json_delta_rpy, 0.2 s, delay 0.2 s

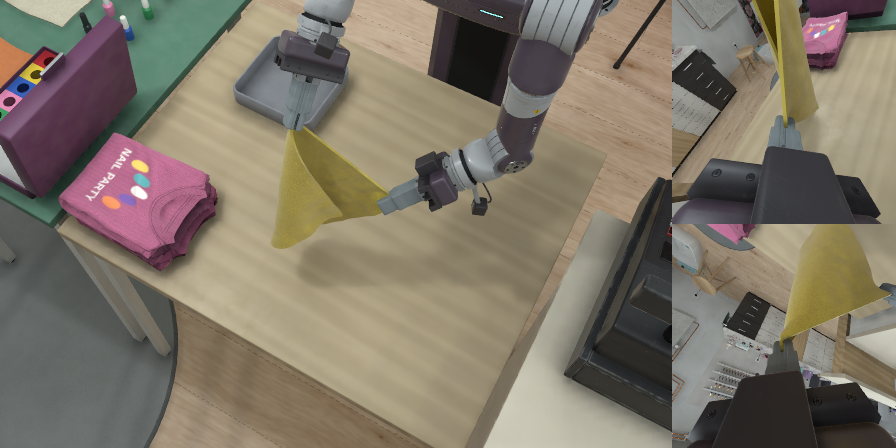R 550 -85 418, 67 5 -74, -51 75 -42, 3. L 506 61 229, 55 -66 -52, -83 -33 -46, 3. Base. Camera 1090 299 1300, -42 -24 -88, -50 87 0

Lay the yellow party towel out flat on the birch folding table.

{"right": {"position": {"x": 2.7, "y": -1.9, "z": -3.7}, "rotation": {"roll": 5.2, "pitch": 2.0, "yaw": -5.3}, "grip": 0.00}, "left": {"position": {"x": 4.0, "y": 10.1, "z": 6.7}, "rotation": {"roll": 3.1, "pitch": -2.5, "yaw": 0.8}, "grip": 0.00}}
